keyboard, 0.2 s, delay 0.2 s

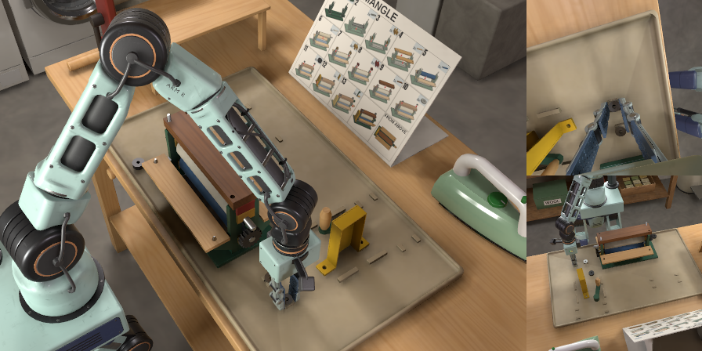R 49 1078 638, 0 100 0, -83 0 -56, 24. Base. Camera 1112, 0 75 66, 100 0 0

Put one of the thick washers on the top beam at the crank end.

> a1 r28 w3 q5 x23
